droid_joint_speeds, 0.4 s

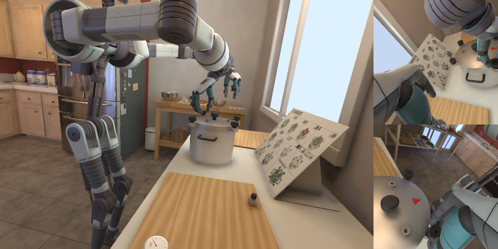R joints 102 15 -102 93 113 -98 -133, 554 51 1071, 14 7 -99, -85 -50 -16, 26, tips 21 33 153, 34 78 155, 9 79 155. L joints 116 59 -113 101 108 -45 -18, 691 253 1150, -1 0 -100, -62 78 0, 37, tips 21 -19 154, 21 -97 155, 9 -55 93. Torso joints 561. Base. Camera 646 -895 1213, -18 96 -24, 98 20 8

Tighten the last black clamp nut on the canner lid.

[-0.04, 0.24, 0.05, 0.03, 0.26, 0.66, 1.55, 0.93, 0.002, 0.030, -0.011, -0.002, -0.018, -0.006, 0.000, -0.013, -0.008, 0.00, 0.00, 0.00, 0.00, 0.00, 0.00, 0.00, 0.69, 0.000, 0.000, 0.000, 0.000, 0.000, 0.000, 0.000, 0.000, 0.000, 0.001, 0.000, 0.000, 0.000]
